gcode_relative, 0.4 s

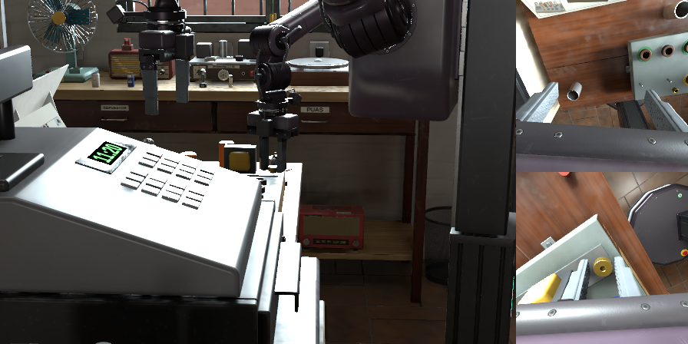R 376 -248 81, 0 0 -100, -97 25 1, 31. L 409 250 313, 0 0 -100, -2 -100 0, 110. Base. Camera -175 1540 561, 30 -92 -26, -95 -31 0

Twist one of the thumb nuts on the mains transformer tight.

T1 G91 G1 X0.0 Y0.0 Z0.0 A0.0 B0.0 C0.0 S9.5
